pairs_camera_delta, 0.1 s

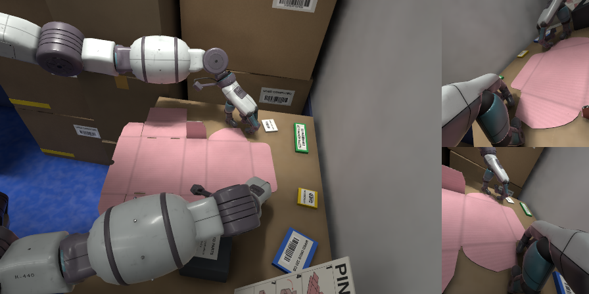R 76 174 759, -3 61 79, 63 -60 49, 18, tips 21 30 133, 26 84 135, 9 54 93. L 75 -63 975, 5 70 71, -83 -37 43, 17, tips 25 -31 134, 26 -83 136, 9 -54 93. Base. Camera 1415, 5 -67 -74

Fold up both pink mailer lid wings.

R: position x=+0 y=-4 z=+5 rotation rx=-0.8 ry=+6.0 rz=+4.0 grip=-15 thumb thumb_x=+6 thumb_y=+9 thumb_z=-2 index index_x=+0 index_y=+0 index_z=+0 middle middle_x=+0 middle_y=+0 middle_z=+0 | L: position x=+2 y=+4 z=-1 rotation rx=+0.1 ry=-0.8 rz=-0.7 grip=-15 thumb thumb_x=+5 thumb_y=-6 thumb_z=-2 index index_x=+0 index_y=+0 index_z=+0 middle middle_x=+0 middle_y=+0 middle_z=+1 | base forward=+0 left=+0 turn_left=+0.0
